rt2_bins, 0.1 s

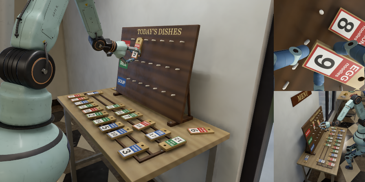R 538 262 1080, 94 10 -33, 33 -5 94, 45, tips 0 -26 144, 29 15 146, -29 16 146. Base. Camera -85 -668 1201, 54 79 -29, 82 -57 1

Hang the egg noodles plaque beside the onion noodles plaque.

0 134 126 130 124 123 124 204 128 128 128 127 127 127 129 127 127 128 128 128
